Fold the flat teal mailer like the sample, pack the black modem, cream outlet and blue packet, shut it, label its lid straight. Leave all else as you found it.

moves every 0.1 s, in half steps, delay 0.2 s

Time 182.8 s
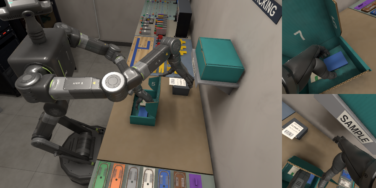C546 R547649416474597503596526489096t515464606i521630607m504630608r487631604l469625583e476614367 L509709415490597479401493516071t515497624i521411626m504410625r487410622l473408608e456662501

hold
L496470500e511482504
L492440501
L477416503
L461416506t500497500i500502500m500503500r500503500l500504501
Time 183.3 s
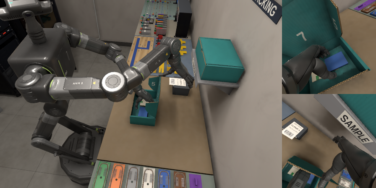C546 R547649416474597503596526489096t515464606i521630607m504630608r487631604l469625583e476614367 L509704415490597479401494516071t515497624i521411626m504410625r487410622l473408608e457659503

L458442510493500494500i500501500m500501500
L464478514489498490500t501492500i500504500m500502500r500505500l500505501
L468500516485498487500t500496500i500504500m500504500r500504500l500504500
L468500516485500485500t500496500i500506500m500508500r500505500l500505500
L468500516485500485500t500496500m500505500r500505500l499504500
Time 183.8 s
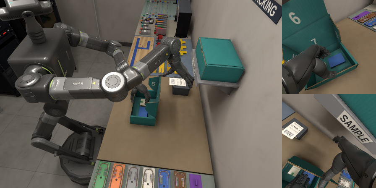C546 R547649416474597503596526489096t515464606i521630607m504630608r487631604l469625583e476614367 L500692418497596473401501515061t515490624i521414626m504413625r488415622l473414609e454659510

L468500516485500487500t500493500i500506500m500505500r500505500l499505500
L468502516485498487500t500496500m500505500r500505500l500504500e463518540
L469500514485498487500t500495500i500505500m500505500r500505500l500505500
L473500512485500487500i500505500m500505500r500505500l500505500
L478500510489500490500t500496500i500505500m500505500r500505500l500504500
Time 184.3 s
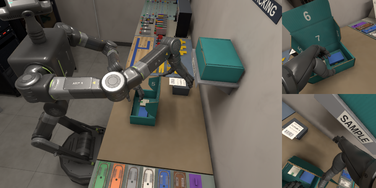C546 R547649416474597503596526489096t515464606i521630607m504630608r487631604l469625583e476614367 L493693421509591460402516513047t515484624i521422626m504423625r488423622l473422609e445665520

L487500506t500496500i500505500m500504500
Lt500499500i500501500m500501500
Lt500494499i500504499m500502499
Lt500498500i500501500m500501500
Lt500496500i500503500m500501500
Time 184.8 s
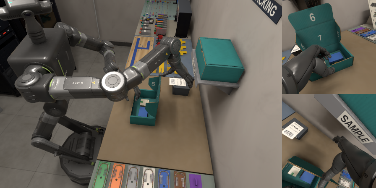C546 R547649416474597503596526489096t515464606i521630607m504630608r487631604l469625583e476614368 L491693423513589456403521512036t515479624i521428625m504428625r488428622l473426609e441667523

R497504499 L496510500t500501500i500499500
R500514500 L495534498
R502524499 L492550497
R500526500 L490550498
R494520501 L491536500
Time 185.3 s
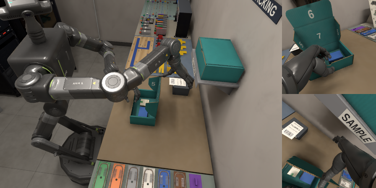C546 R548652416474597503596526489096t515464606i521630607m504630608r487631604l469625583e477615368 L490699422513589456403520512034t515478624i521429625m504429625r488428622l473426609e438670523

R486510502501500497500 L492522501
R477504502500502496500 L492508501
R470506502499502494500
R469510503t500501501 L497498499
R468514501498500496500
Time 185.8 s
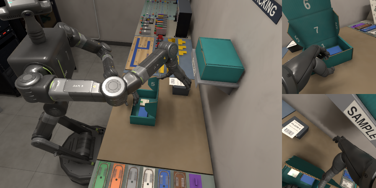C546 R544655416476597503596524488096t515463605i521630607m504630608r487631604l469625583e476618363 L488704423513589456403521512034t515478624i521429625m504429625r488428622l473426609e435672523

R466516502498500496500
R462520504t501502502
R462524504
R466526502500500496500t501502503
R468528501499500492500
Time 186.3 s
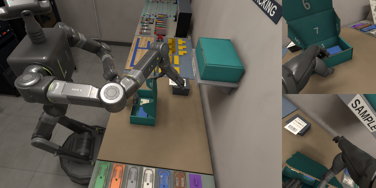C546 R535656418477597503597524489096t515463605i521630607m504630608r487631604l469625583e476621358 L488704423513589456403521512034t515478624i521429625m504429625r488428622l473426609e435672523

R468534501498500490500
R469542503497502488500t500503504 L502500499
R470548502495502485500
R477550502496500480500t500503503
R478548501496500476500
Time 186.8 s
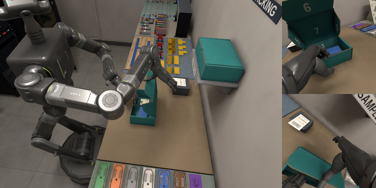C546 R527662418482598502598518488096t515463607i521630607m504630608r487631604l469625583e474626352 L488705422513589456403521512034t515478624i521429625m504429625r488428622l473426609e435673523

R485548500498500475500
R491550500497500473500
R501546497497500473500e493522488
R510536498497500473500t499502501
R516524497496500476500
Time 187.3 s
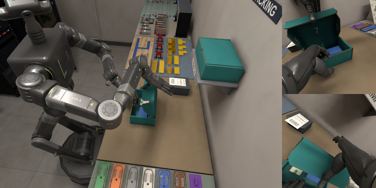C546 R525674419502600500599498488096t516464607i521630607m504630608r487631604l469625583e472633347 L488705422513589456403521512034t515478624i521429625m504429625r488428622l473426609e435673523

R518516496497500477500
R507502497498502490500i500499501r500495504l501497504
R487484499501502513500t500505504i500496502m500499501r500494506l502495506
R477460502505500526500
R479438503505498531500
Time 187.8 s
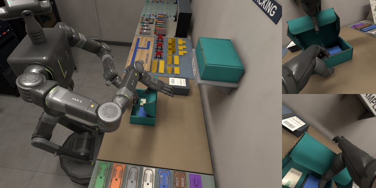C546 R528676418511599498599489488096t515465608i521628608m504630608r487627608l470622587e472635347 L489705422513589456403521512034t515478624i521429625m504429625r488428622l473426609e435673523

R492426501504500529500t500503502i500499501m500499500
R509418500503500527500t500502501r500499500e513450525
R525428498502500519500t500502501m500499501e511454524
R537446495t500502501i500498501m500499501r500499501l500499501e508466523
R536476493t500498500i500500501m500500501r500498502l500500501e504484514
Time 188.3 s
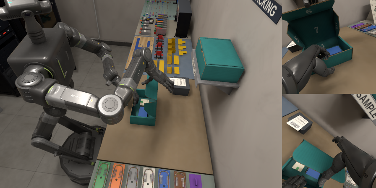C546 R527659418487599502598513488096t515470611i521626610m504628609r487624610l471620589e474624351 L489705422513589456403521512034t515478624i521429625m504429625r488428622l473426609e435672523

R526496495t500504504i500495505m500494506r500492506l501495505e502496510
R508514499500500500500t500508506i500491508m500489509r500487508l501490509e502504505
R492522501501500502500t500510506i500488509m500488509r500487508l501488510 Le505496502
R481526502502500504500t500507504i500487508m500488508r500488505l500489508
R478520501502500504500t500504503i500487507m500488507r500495503l500492505
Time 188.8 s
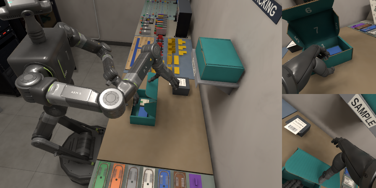C546 R532659418485599501598515488096t515477617i521617618m504618618r487612619l472610599e475623353 L488705422513589456403520512034t515478624i521429625m504429625r488428622l473426609e436673523

R478518501500500504500t500504503i500487505m500488505r500493501
R479516503t500506504i500489503m500488502r500494500
R479516503t499509504i500492501m500489500r500490500l500495502
R481518502501500502500t500513504i500495500m500495500r500495500
R483516501t500514503i500496500m500495500r500495500l500497502
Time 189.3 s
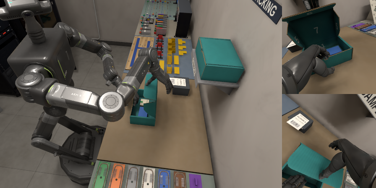C546 R527664419482598502598518488096t515485622i521598626m504599625r487599622l472600604e474626352 L489705422513589456403521512034t515478624i521429625m504429625r488428622l473426609e436672523

R483514501501500502500i500496500m500495500r500495500l500509495
R485514500t500511500i500492500m500490500r500495500
R487514499t500511500i500496500m500495500r500495500
R487510501t500511500i500493500m500495500r500491500
R490508502t499511500i501496500m500495500r500495500
